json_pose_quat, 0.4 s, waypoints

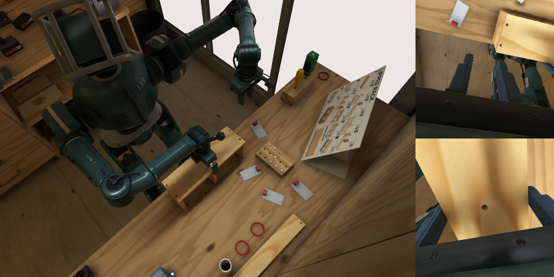R 372 90 147, 0 1 -100, 100 0 0, 110. L 368 320 344, 0 -1 -100, -1 -100 1, 34. Base. Camera 766 -147 1147, -40 28 -87, 68 73 -8
{"right": {"position": [0.372, 0.090, 0.147], "rotation": [0.004, -0.706, -0.709, -0.003], "gripper": 0.110}, "left": {"position": [0.368, 0.320, 0.344], "rotation": [0.003, 1.000, -0.005, 0.002], "gripper": 0.034}, "base": [0.000, 0.000, 0.000]}

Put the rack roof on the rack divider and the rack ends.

{"right": {"position": [0.372, 0.090, 0.163]}}
